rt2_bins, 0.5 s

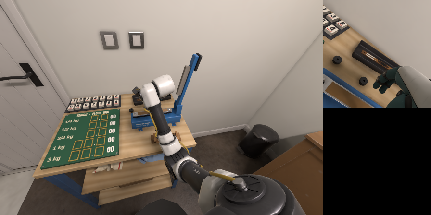R 530 -312 121, 2 1 -100, 94 -35 2, 60, tips 15 9 124, 24 84 126, 7 84 126, -10 40 66, -21 39 59. Base. Head -35 37. Camera 112 -53 555, 59 -45 -67, -56 -82 5

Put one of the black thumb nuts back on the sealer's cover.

0 128 128 128 128 128 128 69 128 111 127 121 145 126 128 95 90 128 128 128 128 128 128 128 128 128 128 128
